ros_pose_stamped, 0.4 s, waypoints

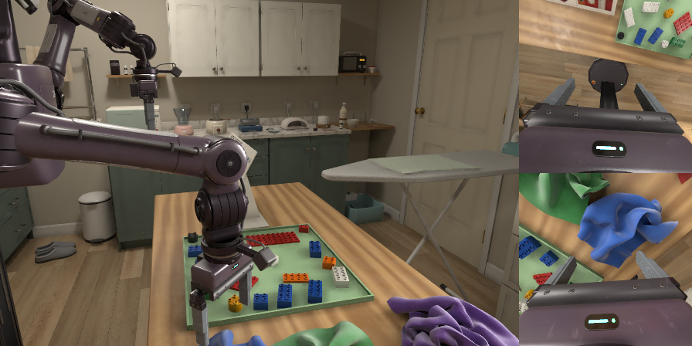R 439 -489 93, 0 2 -100, -79 -61 -2, 110. L 370 66 370, 0 0 -100, 0 -100 0, 110. Base. Camera 319 -1004 497, 33 91 -27, 94 -34 -1
right_pose: {position: {x: 0.4392, y: -0.4890, z: 0.0929}, orientation: {x: -0.898, y: 0.440, z: 0.004, w: 0.011}}
right_gripper: {position: 0.1100}
left_pose: {position: {x: 0.3696, y: 0.0656, z: 0.3697}, orientation: {x: -1.000, y: 0.000, z: 0.001, w: 0.001}}
left_gripper: {position: 0.1100}
base: {forward: 0.0000, left: 0.0000, turn_left: 0.000}

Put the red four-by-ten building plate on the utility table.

right_pose: {position: {x: 0.4424, y: -0.4914, z: 0.0934}, orientation: {x: -0.908, y: 0.419, z: 0.000, w: 0.000}}
left_pose: {position: {x: 0.3700, y: 0.0656, z: 0.3696}, orientation: {x: -1.000, y: 0.000, z: 0.000, w: 0.000}}
